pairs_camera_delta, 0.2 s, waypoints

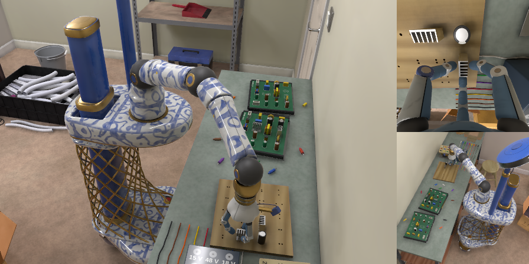R 127 301 1076, -1 79 61, -65 46 -61, 29, tips 0 -22 146, 20 11 147, -20 11 147. Base. Camera 940, 0 -79 -61

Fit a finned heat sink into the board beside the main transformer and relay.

position x=+0 y=+0 z=+0 grip=-4 thumb thumb_x=+0 thumb_y=+2 thumb_z=+0 index index_x=-3 index_y=-1 index_z=+0 middle middle_x=+3 middle_y=-2 middle_z=+0 | base forward=+0 left=+0 turn_left=+0.0
